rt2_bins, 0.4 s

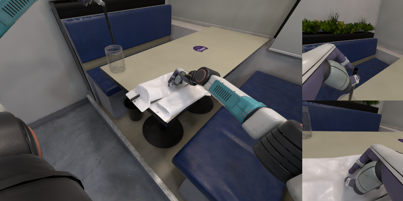R 620 286 253, -16 56 -82, 81 55 22, 0, tips 15 36 122, 16 59 122, 6 36 87, -9 31 78, -18 32 70. L 529 598 584, 72 -25 -64, -50 -83 -24, 0, tips 15 -41 122, 16 -61 122, 7 -33 73, -8 -29 66, -17 -31 59. Camera 118 48 655, 58 42 -70, 59 -81 0

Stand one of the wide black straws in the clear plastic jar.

0 128 129 128 128 128 128 251 128 128 128 128 128 128 128 128 128 128 128 128 128 128 128 126 134 85 128 128 128 255 128 128 128 128 128 128 128 128 128 128 128 128 128 128 128
